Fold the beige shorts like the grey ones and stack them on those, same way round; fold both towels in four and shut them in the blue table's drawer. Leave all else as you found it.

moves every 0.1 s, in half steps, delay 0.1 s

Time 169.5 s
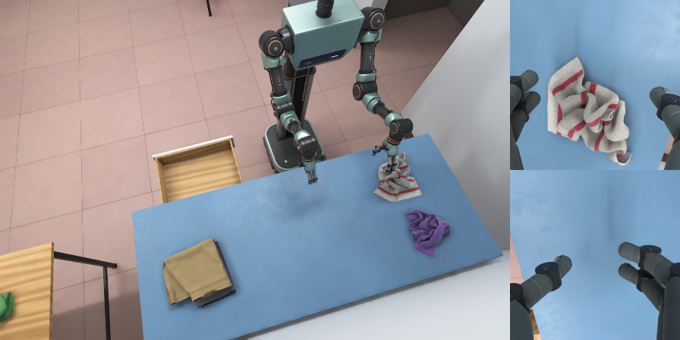C566 R559825386515597479526476407045t500468645i512530646m488531646e529800468 L650825403494596473468524592109t500564646i512438647m488437647e633794492

B537561503
B535558502
B534555503
B532553503
B530550503
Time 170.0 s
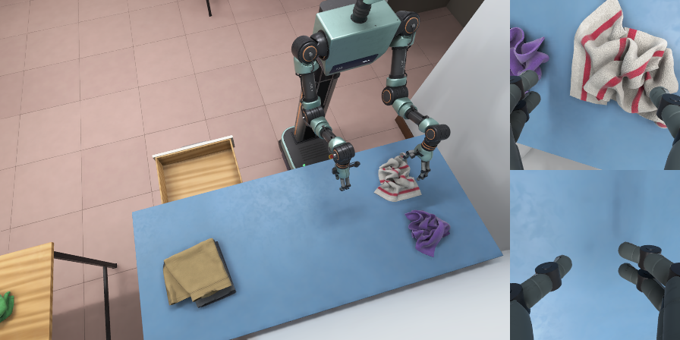C566 R599825376515597479527476407045t500468645i512530646m488531646e570800458 L690826395494596473467524591109t500564646i512438647m488437647e674794483

B528546502
B526541502
B523538502
B521535502
B519531501
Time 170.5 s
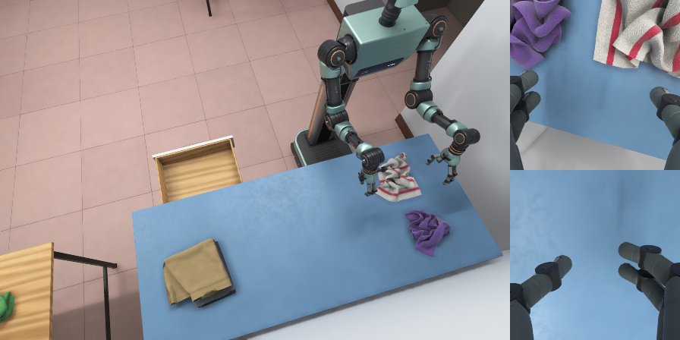C566 R625825370515597480528476407045t500468645i512530646m488531646e595800452 L716826389494596473466524591109t500564646i512438647m488437647e699794478

B516527501
B513522501
B510517501
B508512501
B505508501
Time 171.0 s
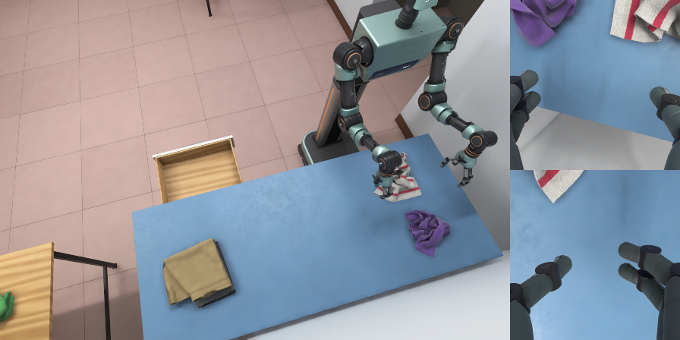C566 R639825367515597480528476407045t500468645i512530646m488531646e606800449 L730826387494596473466524591109t500564646i512438647m488437647e710794475

hold
hold
hold
hold
hold
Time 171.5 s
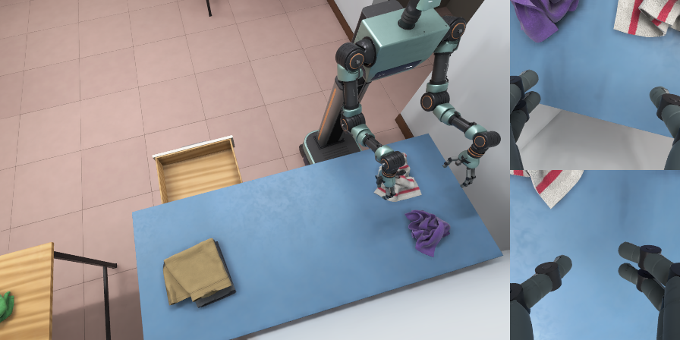C566 R641825367516597480529476407045t500468645i512530646m488531646e609800448 L732825386495596472466524591109t500564646i512438647m488437647e712794475

hold
R500500502 L500500502
R498506502e500508498 L500506502e502508498
R498522502e500522498 L498522502e502522498
R498538502e500536498 L498538502e502536498
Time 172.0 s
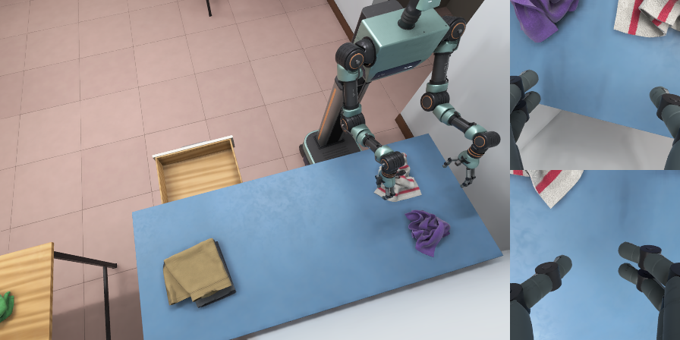C566 R641827367515597479529476407045t500468645i512530646m488531646e609802448 L732827386495596472466524591109t500564646i512438647m488437647e712796475

R500550502e500542500 L500550502e500542500
R500550502e500544500 L500550502e502544500
R500544502e500544498 L500544502e502542498
R500542502e502544498 L498542502e502542498
R499540504e502542498 L498540502e502542498
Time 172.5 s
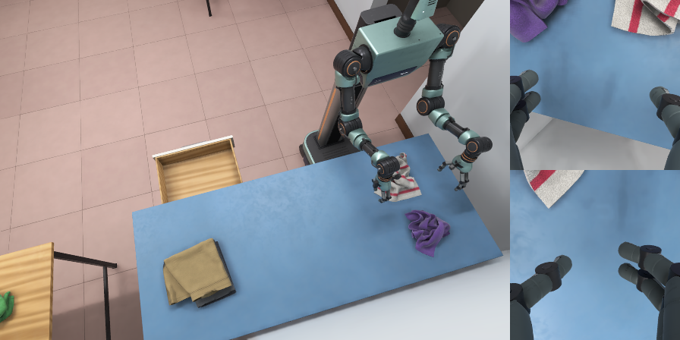C566 R641839367515597480529476407045t500468645i512530646m488531646e608813449 L732839386495596473466524591109t500564646i512438647m488437647e712808475

R499540504e502542498 L498540502e502542498
R500528502e503538493 L500528502e501538494
Re503522492 Le501522494
hold
hold
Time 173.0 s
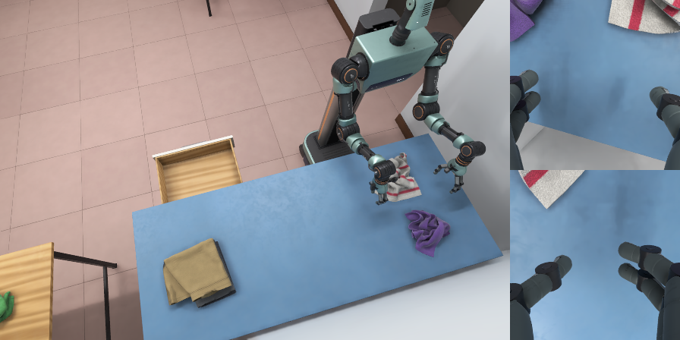C566 R641846367515597480529476407045t500468645i512530646m488531646e609821448 L732847386495596472466524591109t500564646i512438647m488437647e713816475

hold
R498500502
Rt500504500i500497500m500496500 L498500502t500495500i500503500m500503500
R501502504500502500500t500505500i500496500 L496500501t500487500i500511500m500511500
R503502506502504498500t500505500m500495500 L492502499502500502500
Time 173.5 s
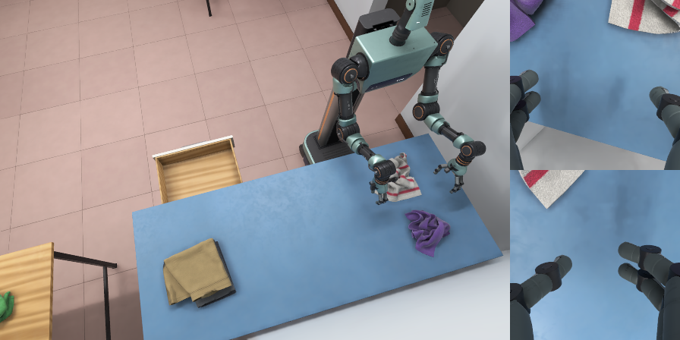C566 R641846367516597480529476407044t500469645i512530646m488530646e609821448 L732847386495596473466524591108t500563646i512438647m488438647e712815475

R507504507503508495500i500499500m500498500 L490504497504502501500i500511500m500510500
R507506509505510495500t500510498i500493499m500493499 L485506496505502503500t500496500i500511500m500510500
R510508511505512495500t500502499i500499500m500499500 L483506494505502503500t500497500i500511500m500511500
R510508513505512495500t500507498i500494499m500494499 L481506495505502503500t500495500i500511500m500511500
R512508512505512495500t500495501i500501501m500501501 L483506494505502503500t500493500i500511500m500511500
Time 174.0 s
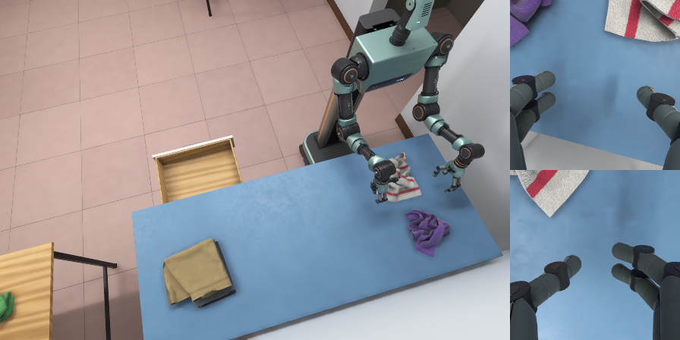C566 R643848368517597482520479404029t500478644i512524646m488524646e610821450 L728848385492597476467520592076t500550646i512457647m488456647e711814472

R510508513505514495500m500502501 L481508497505502503500t500492500i500512500m500512500
R510508513505514495500 L481508495505502503500t500492500i500512500m500512500
R510508513505512495500 L481508495507502503500t500490499i500506499m500511499
R510508511505512495500 L483506494t500489499i500506499m500506499
R510508511503512493500 L481508495505502503500t500488500m500504500
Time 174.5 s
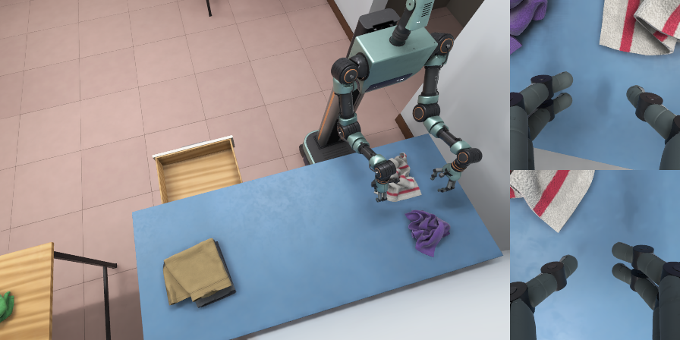C566 R645851371519597484509482402033t500474645i512524647m488525647e611822451 L724851383489597481468515593050t500539646i512472647m488471647e710812470

R510508513503514493500 L481508495505502503500t500497500i500504500m500504500
R510506513505514495500 L481506495505502503500t500490498i500511498m500511498
R512506510505512495500 L481506495507502503500t500498500i500501500m500501500
R512508510505512495500 L481508495507502503500t500489497i500506498m500505498
R510510511505512495500 L483506492505502503500t500501501i500495501m500495501
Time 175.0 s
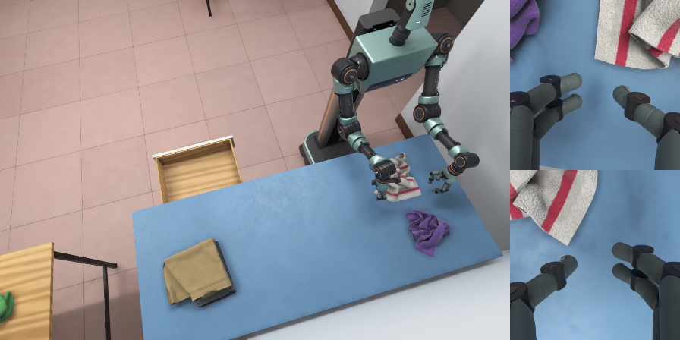C566 R649853374522597486496487401034t500474645i512524647m488525647e612822453 L719853381486598486469509595029t500526645i512479646m488479646e709808466

R510508513505514495500 L481508495505502503500
R510508513505514493500 L481506495505502503500
R510508513505512493500 L481506497505502503500
R510508513505512495500 L483508494505502503500
R512508510505512495500 L483508494505502503500
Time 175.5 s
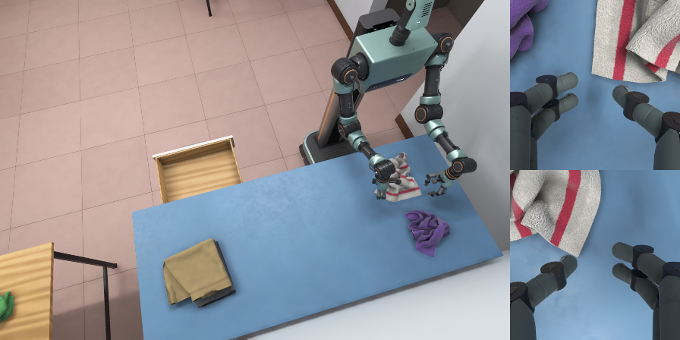C566 R651856376525596488485492401034t500474645i512524647m488525647e612823455 L715856380483598491471504595034t500526645i512475646m488476647e708805463

R512508510505512495500 L483508494507502503500
R510508511505512495500 L481506495507502503500
R508506513505512495500 L483504494504502501500
R508506511503512495500 L485506496502502502500
R507504509503510495500 L488504498502502502500
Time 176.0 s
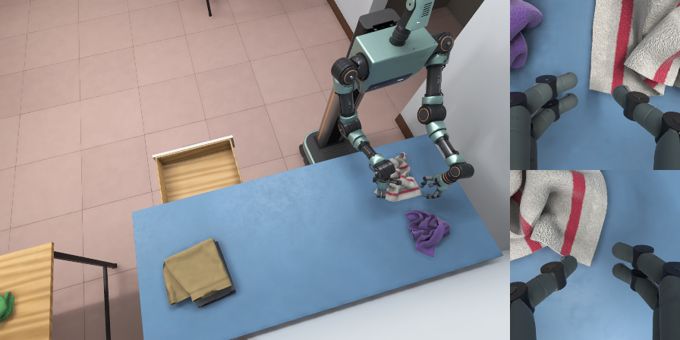C566 R654858379528595490473498404034t500474645i512524647m488525647e613824458 L710858377480598496473498596034t500526645i512475646m488475647e708800458

R505504507502506498500 L490502499502502502500
hold
hold
hold
hold
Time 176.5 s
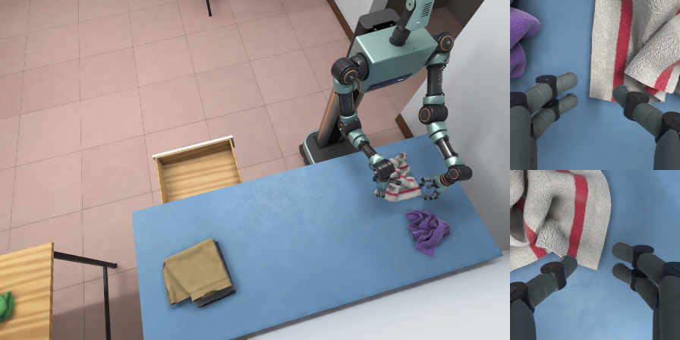C566 R655859380529595490469500405034t500474645i512524647m488525647e613824459 L708859377479598498474497596034t500526645i512475646m488475647e708798457

hold
hold
L499498504
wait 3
R500504502500502498500 L501504504
R499510504500504498500 L501510504
R497520505500508498500 L503518506
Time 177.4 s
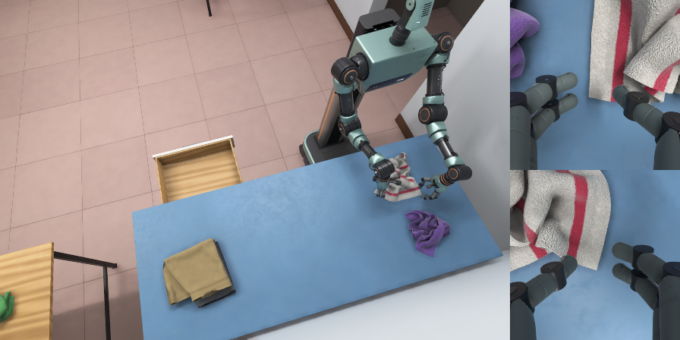C566 R655860380530595490468500405034t500474645i512524647m488525647e613824459 L708860377479598498474497596034t500526645i512475646m488475647e708799457

R497524505500510498500 L503522506
R499530504500510498500 L503528506
R499530504500508498500 L501530506
R498530502498506500500 L503530504
R498526502 L503528504
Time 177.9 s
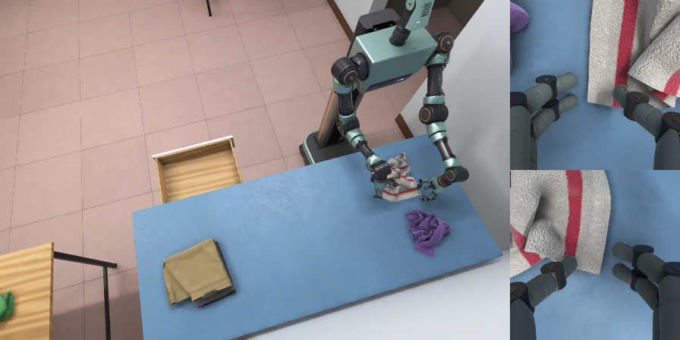C566 R655866380530595488462500408034t500474645i512524647m488525647e611825462 L709866377479598498474497596034t500526645i512475646m488475647e709798457

R500520502 L501520504
R500516502 L501514504
hold
hold
Lm500498501
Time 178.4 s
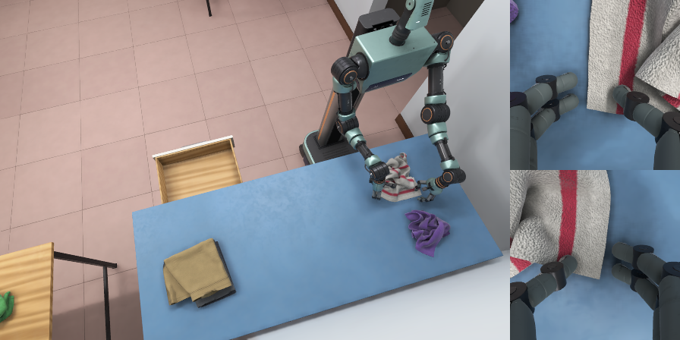C566 R654871380530594486461499408034t500474645i512524647m488524646e611826463 L709871377479598497474497596034t500526645i512475646m488476646e710797456

hold
Rt500504500i500496500m500497501 Lt500496500i500504500m500502501
R501506506i500495500 L499504508t500495500m500503501
Rt500504500i500495500m500496501 L497504510t500495500i500505500m500504501
R503506508t500504500i500495500m500496500 L498504512t500495500i500505500m500505500
R503506510t500504500i500495500m500495500 L498504514t500495500i500505500m500505500
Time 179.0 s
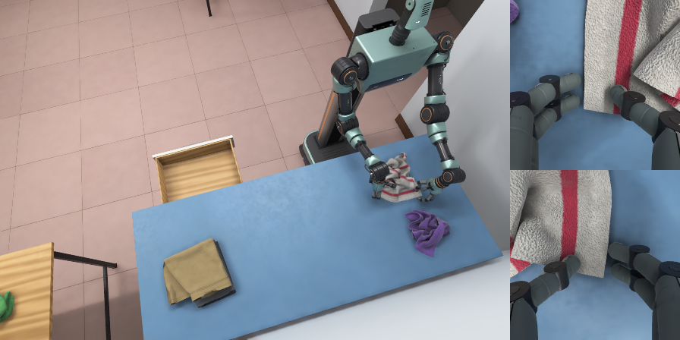C566 R654871380529594486461498408027t500477645i512520647m488523646e611826463 L709871378480598497474498596027t500522645i512479646m488478647e709798457

Rt500504500i500495500 L498504512t500495500i500505500m500505500
R501506510t500504500i500495500m500495500 L496504513t500495500i500505500m500505500
R501506510t500504500i500495500 L496504513t500495500i500505500
R501506510t500504500i500495500m500496500 L496504513t500495500i500505500m500504500
Rt500504500i500495500m500501500 L498504512t500495500i500505500m500504500
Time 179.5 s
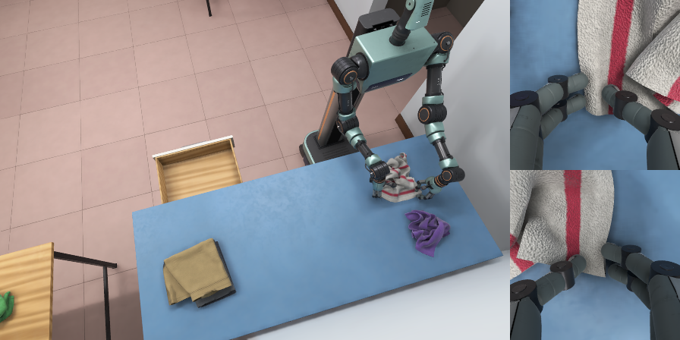C566 R655871381530594486461498408016t500483645i512513647m488520646e612826464 L709871379480598497474498596012t500515645i512486647m488484646e708801459

R503506508t500504501i500495500 L498504512t500495500i500505500
R503506510t500504501i500494500 L498502512t500495500i500505500m500503501
Rt500505500i500494500m500501501 L497502510t500495500i500506500m500503501
Rt500506500i500494500m500501501 L497504508t500495500i500506499m500504500
Rt500506500i500494500 Lt500494500i500508499m500506500
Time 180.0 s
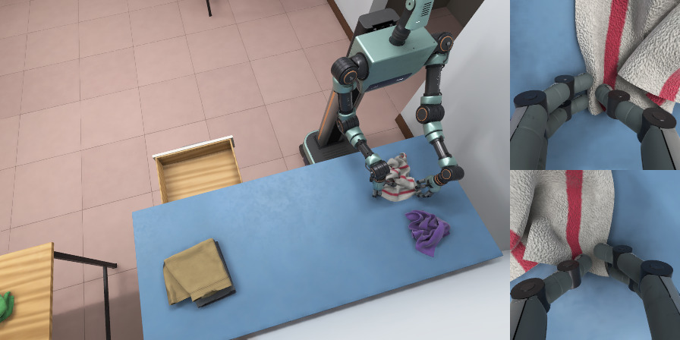C566 R655871382530594486461499408007t500490646i512505647m488523646e612826464 L708871381480598497474498596002t500508646i512491648m488488647e707803461

Rt500506499 Lt500499499i500504498
Rt500507499i500497499 Li500504498m500507499
Rt500511494i500490495m500492498 Lm500508499
Rt500520488i500482490m500483495 Lm500508499
Rt500525482i500477486m500477492
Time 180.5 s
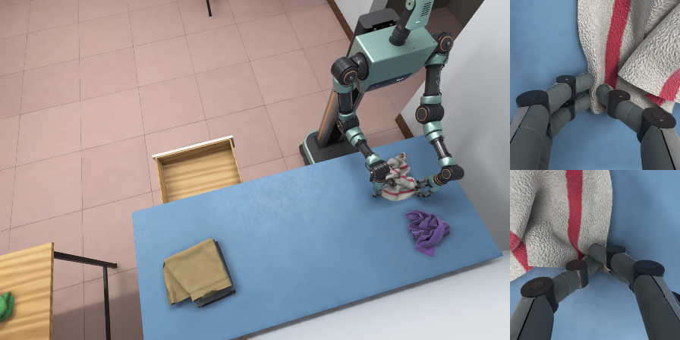C566 R655871382530595486461499408000t500498644i512501647m488521645e612826464 L708871381480598497474498596002t500510646i512491648m488491648e707803461

Rt500523485i500478487 Lm500508499
Rt500521486 Lt500492496i500507497m500507497
Rm500484494 Lt500481491i500515493m500515493
Lt500472483i500523488m500522487
R496500503502498500500 L499504506t500470482i500524487m500524487
R494498499502496502500 L499500506
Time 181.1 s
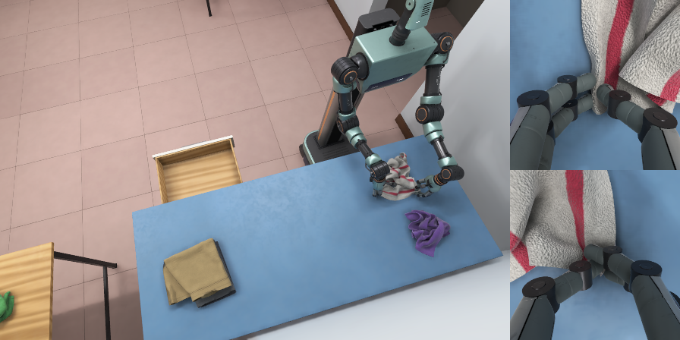C566 R655871382530594487461499408000t500501643i512498645m488516644e612826464 L708871381480598497474498596000t500510646i512493647m488493647e707803461

R491492495501494504500 L499494504500500502500
R491488491501492504500i500481489 L499490504
R489484492501492504500t500516490i500485492m500488496 L500484502t500473484i500522489m500522488
R486482490501490504500t500511494i500490495m500493498 L500482502498502500500t500478489i500517492m500518492
R486482490499490504500t500507496i500492496m500496499 L500482500t500484493i500512495m500513494
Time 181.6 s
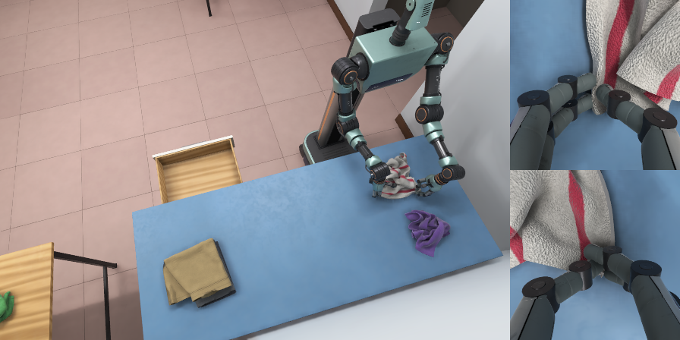C566 R653869380527596489468499405000t500501643i512498646m488516645e611825460 L708868381479598497474498597000t500510646i512493647m488493648e707804462

R486482490499490504500t500508496 L500482500498502500500t500485493
R486484490499490504500 L500482500m500513494
R486482490501490504500 L500482500498502500500
R486484490501490504500 L500484502
R489486492499492504500 L500486502498502500500
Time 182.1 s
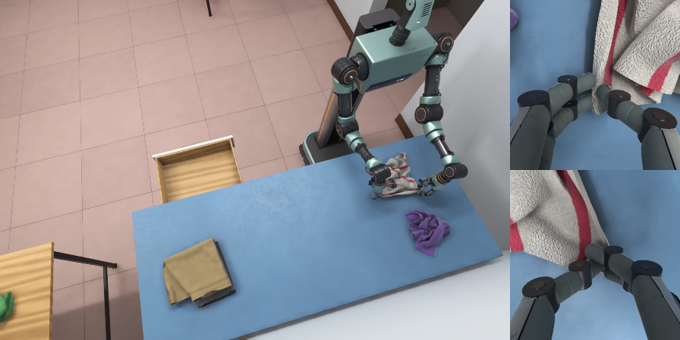C566 R650865377525596491476498403000t500500643i512499646m488516645e610824456 L708865380479598496475499597000t500510646i512493647m488493648e707804462

R491486493499494504500 L500488502
R493488495501496504500 L500490502498500500500
R494494499500498502500
hold
Rt500510495i500490495m500494498 Lt500482491i500514493m500515493
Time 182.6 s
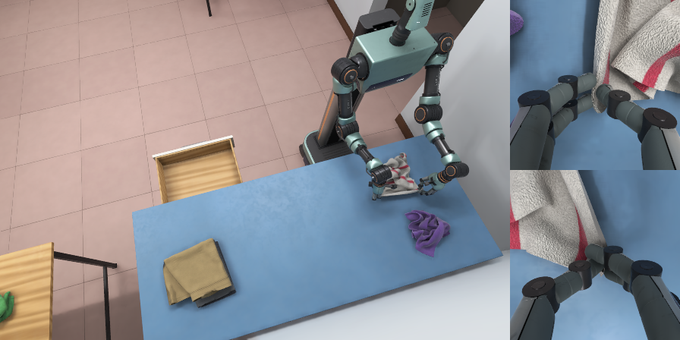C566 R648863375523597492480497402000t500500643i512499646m488516645e609823454 L708863380478597495476500597000t500510646i512493647m488493648e707805462

Rt500513493i500488493m500492497 Lt500479489i500516492m500517491
R500496502t500516490i500485491m500488496 L502496502t500476486i500519490m500520489
R502490500500498500500t500519488i500483490m500486495 L502490502498498500500t500473484i500521489m500522488
R504482497498494498500t500521486i500481489m500484494 L505482503494496501500t500471482i500523487m500524486
R505472495498492498500t500522485i500481488m500483493 L505472507492496501500m500524487
R509464493497490496500 L507464507490494501500
R513456490495490497500 L509458507488492504500
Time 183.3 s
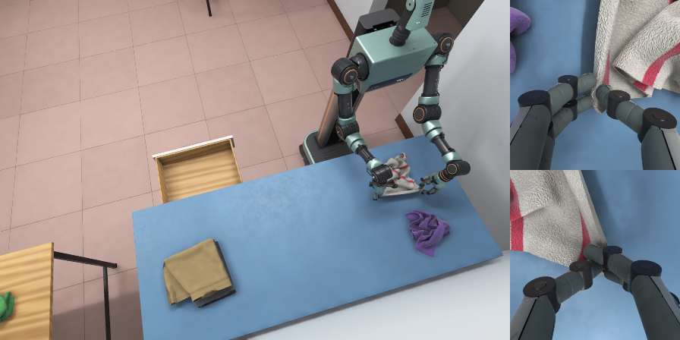C566 R649859374524597492484496401000t500501643i512498645m488516645e610822451 L709859381478597490473504596000t500509646i512493647m488493647e706808465

R512456488495488497500 L511456506486492504500
R514454488495488497500t500517489i500485491m500487495 L511456506486492502500t500474485i500521489m500522488
R512456488497488496500t500511494i500490495m500492498 L509456509486492502500t500475486i500520490m500521489
R514454488495488495500t500508495i500492496m500495498 L509454507486492502500t500480490i500515492m500517492
R514456488491488493500 L509456507486492502500t500486493i500511494m500513494
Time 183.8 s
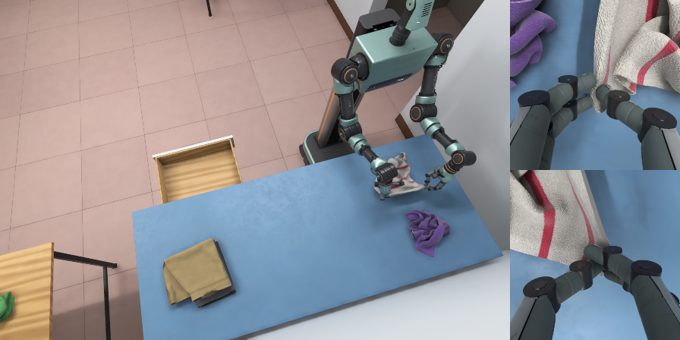C566 R652848371528596492494493400000t500501643i512499646m488516645e612819446 L712848382477594477466514593000t500509645i512493647m488493647e705813470

R515456490487490492500t500509495m500495498 L509456505486492502500
R515456490483494492500 L511458506484494500500
R515456490483494492500 L511458505484494498500i500512495
R516458488482494490500 L512458502484494498500
R516458486482492490500 L512456500484494500500
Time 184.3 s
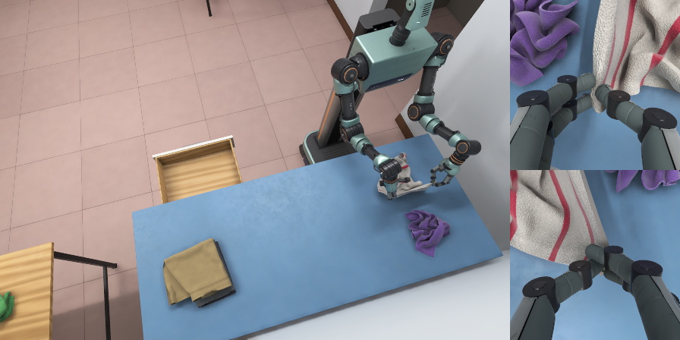C566 R657837367536592482501480402000t500500643i512499646m488516645e613818446 L714837382479590463460527588000t500509645i512493647m488492648e705816474

R514460488482492490500 L512458500484496500500
R514460488482494490500 L512462502486496500500
R515464490483494492500 L512466502488496498500
R513470490487496494500 L510472503490496499500
R507478493491496495500 L508478501490496499500
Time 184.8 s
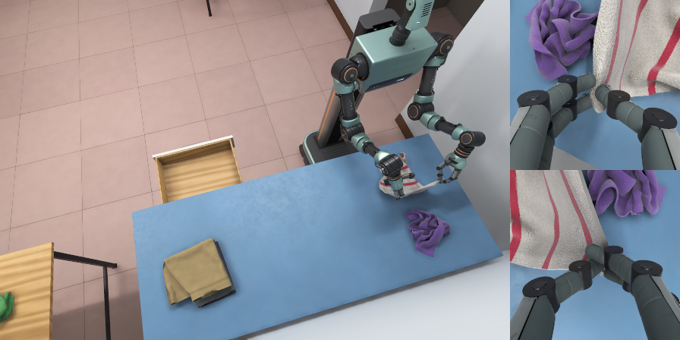C566 R660828364544586472504467406000t500500643i512499646m488516645e614818446 L718828382481585452457537583000t500509645i512493647m488492648e706817476

R503486495 L504486501t500486494
R500494500
R498498502498500500500
hold
hold
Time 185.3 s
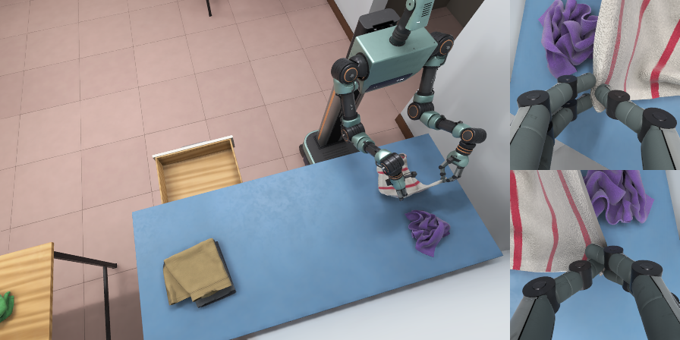C566 R662825362546583469505463407000t500500643i512499646m488516645e614818445 L719825382482583448456541580000t500509645i512493647m488492648e707817477

hold
R500496502 L498496502
R500488502e502488498 L498488500e502488498
R498474502e500476498 L500474502e502476498
R498462502e500462498 L500462502e504462497
R498454502e499456496 L499454504e504456497
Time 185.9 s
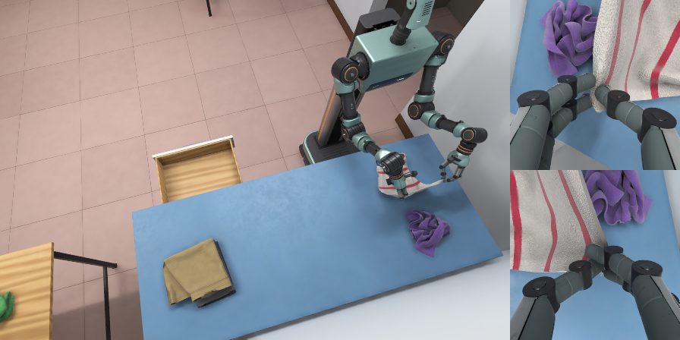C566 R662823362546583469505463407000t500500643i512499646m488516645e614816445 L719823381482583448456541580000t500509645i512493647m488492648e707815477

R500444502e501450494 L498444502e503452493
R500444502e501452494 L500444502e503452493
R498452502e501454496 L500452502e503454495
R498456502e500456498 L500456502e502456498
R498456502e500456498 L498456502e502456498
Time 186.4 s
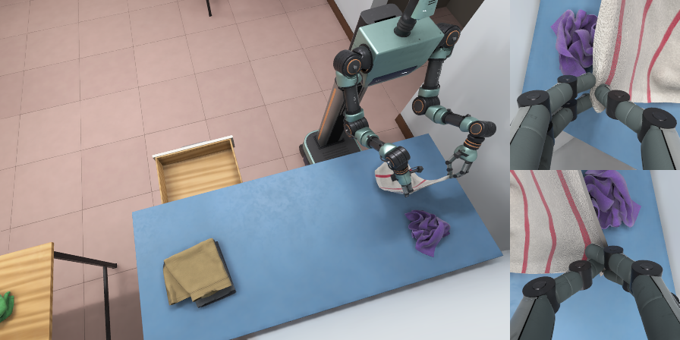C566 R662809362546583469505462407000t500500643i512499646m488516645e614802445 L719809381482583448456541580000t500509645i512493647m488492648e707801476

R498454502e500454498 L498454502e502456498
R500452502e500454498 L498452502e502454498
R501456504e500456498 L501456504e502456500
R501456504e500454498 L501456504e504456499
R498456502e500454498 L500456502e502454500
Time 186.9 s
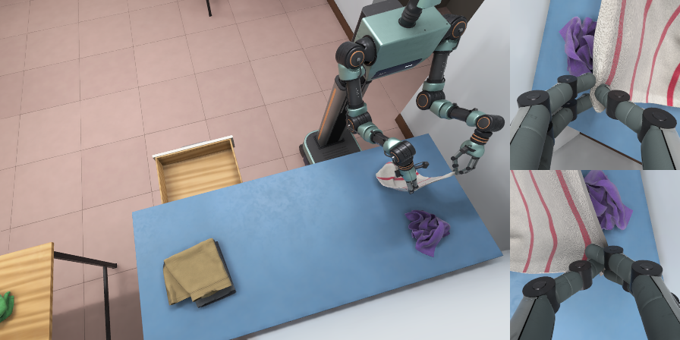C566 R662799362546583469505462407000t500500643i512499646m488516645e614793445 L719799381482583448456541580000t500509645i512493647m488492648e707792476

R498454502e500454498 L498454502e502454498
R498454502e499454496 L498454502e502454498
R498454502e499454496 L498454502e502456498
R500454502e499454496 L500454502e504454497
R500454502e500454498 L500454502e504454497
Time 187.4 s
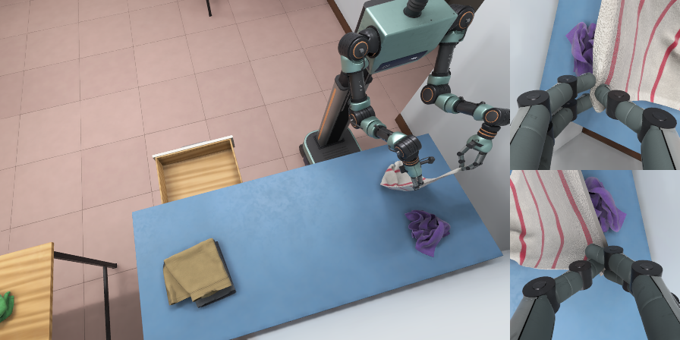C566 R662787362546583469505463407000t500500643i512499646m488516645e614779445 L719787381482583448456541580000t500509645i512493647m488492648e707779476

R498456502e500456498 L501456504e502456500
R499462504e498458500 L499462504e502458502
R499474504e498464502 L499474504e501466504
R500484502 L498484502
hold
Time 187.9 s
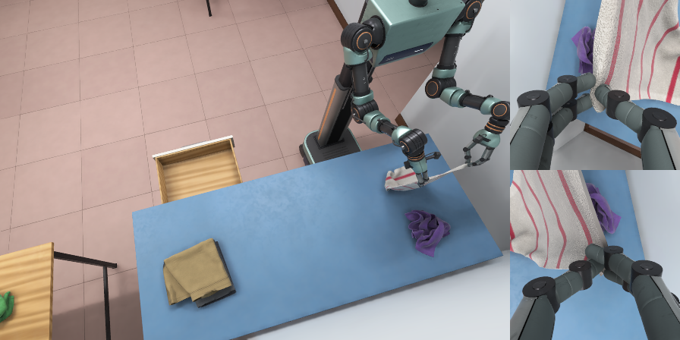C566 R662778362546583469505463407000t500500643i512499646m488516645e614770446 L719778382482583448456541580000t500509645i512493647m488492648e707770477

hold
hold
hold
R499496504
hold
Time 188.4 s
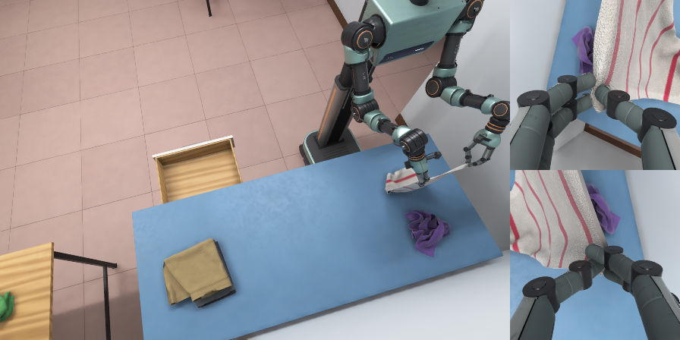C566 R662778362546583469505463407000t500500643i512499646m488516645e614770445 L719778381482583448456541580000t500509645i512493647m488492648e707770477

hold
hold
L500498502
hold
hold
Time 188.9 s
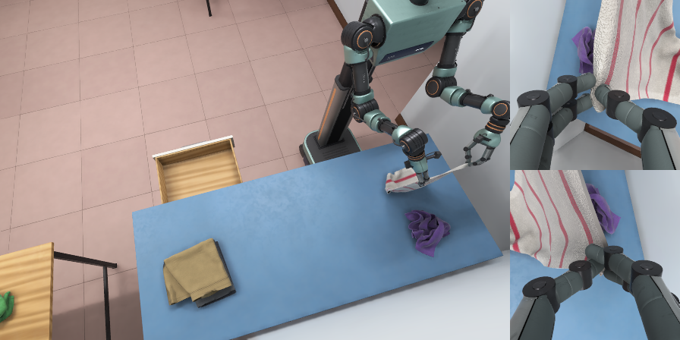C566 R662778362546583469505463407000t500500643i512499646m488516645e614770445 L719778381482583448456541580000t500509645i512493647m488492648e707770477

hold
hold
hold
hold
hold
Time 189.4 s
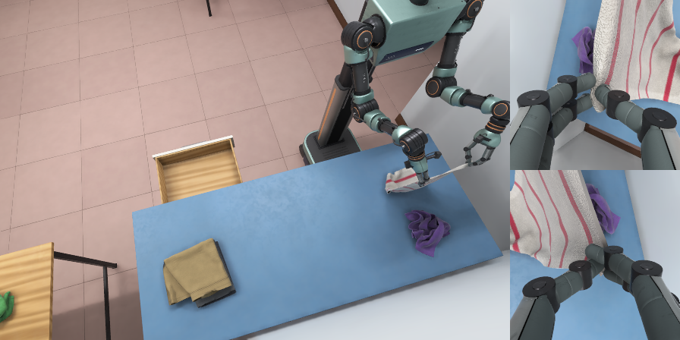C566 R662778362546583469505462407000t500500643i512499646m488516645e614770445 L719778381482583448456541580000t500509645i512493647m488492648e707770477

hold
hold
hold
hold
hold
R498490502498502498500 L500490502498498500500
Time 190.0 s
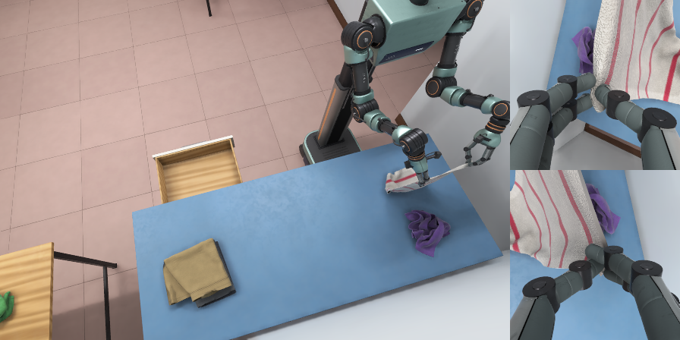C566 R662778362546583469505462407000t500500643i512499646m488516645e614770445 L719778381482583448456541580000t500509645i512493647m488492648e707770477

R498480502495504497500 L500480502494498501500
R500470500493504495500 L500470500490496501500
R500464500491504493500 L500464500488496500500
R500458500491506491500 L500460500486494500500
R500456500488506490500 L500456500486494500500
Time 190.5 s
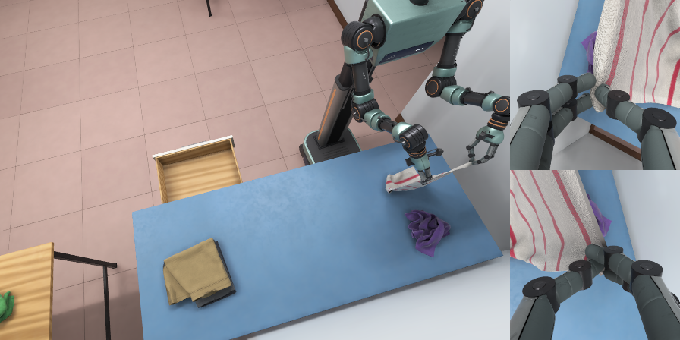C566 R662772362548580463501458409000t500500643i512499646m488516645e614770446 L719772381483579442454546576000t500508645i512493647m488492648e707770477

R500454498488506490500 L500454498484494502500
R500456498488506490500 L502454498484494502500
R500456498489508492500 L502456498484494502500
R502456500488508490500 L502456498486492500500
R502454500490508487500 L502456500484490504500
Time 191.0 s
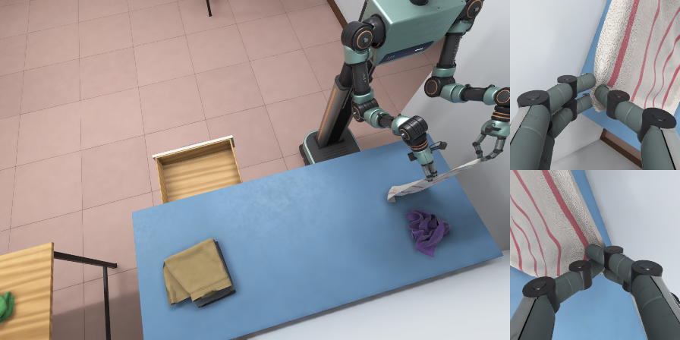C566 R662761360552571453491449414000t500500643i512499646m488516645e615771446 L719761379486571431449555566000t500508645i512492648m488492648e706770477

R500454500492510485500 L502454500483488509500
R498454498491512483500 L500456500484488512500
R500456498491512483500 L500456498486486512500
R500456498491512483500 L502456498486486512500
R502456498493512483500 L502454498484486512500
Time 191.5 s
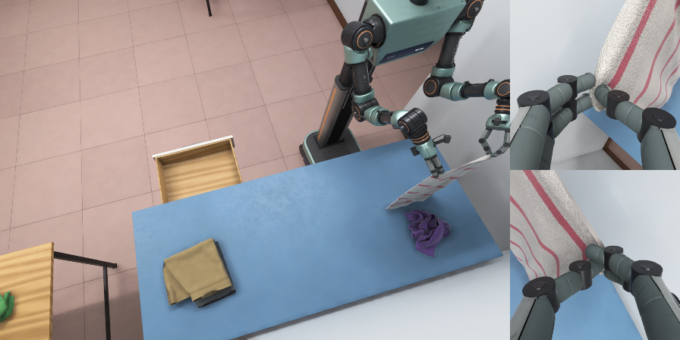C566 R663748359557558442474445420000t500500643i512499646m488516645e615771447 L720748378489558419436558551000t500508645i512493648m488492648e704770477

R500460498493512483500 L500458500484488512500
R500460498494510485500 L500462500486488512500
R500468500494508487500 L500468500489490510500
R500476500495506491500 L500474500491492507500
R498488502497504494500t500512494i500489494m500492497
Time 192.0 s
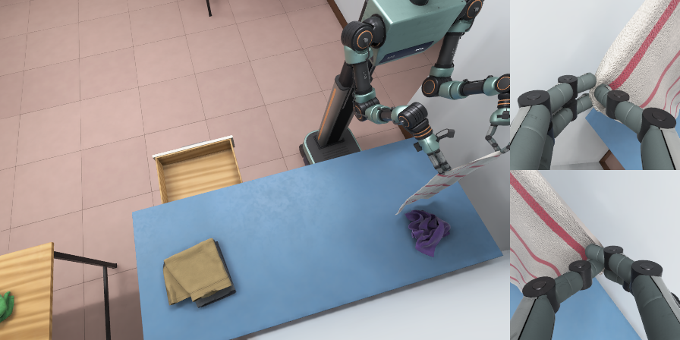C566 R663740358558549435462446425000t500500643i512499646m488516645e617770447 L720740377492549413427557539000t500508645i512493647m488492648e702770477

R498492502t500509495i500491495m500494498
Rt500510495i500490495m500493498 Lt500485493i500513494m500514494
Rt500513493i500488494m500491497 Lt500482491i500515492m500517492
Rt500515491i500486492m500489496 Lt500480489i500517491m500519491
Rt500518489i500484491m500487495 Lt500478487i500519490m500521489
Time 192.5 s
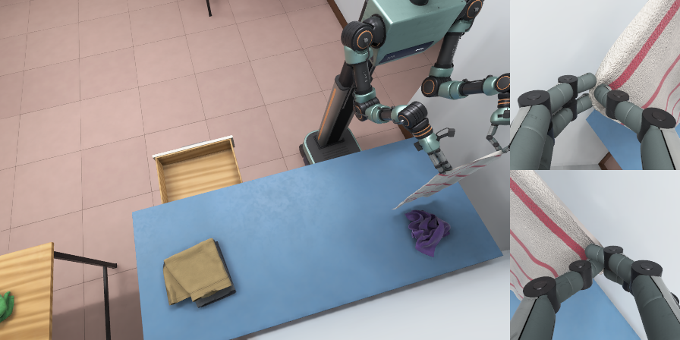C566 R663739358558547434460446426000t500501644i512499646m488516646e617771448 L720739377492547412426557537000t500508645i512493647m488492648e702770477

Rt500520486i500482489m500485493 Lt500475485i500521488m500523488
Rt500522484i500480488m500483492 Lt500473483i500523487m500525486
hold
Rt500522485m500483493
hold
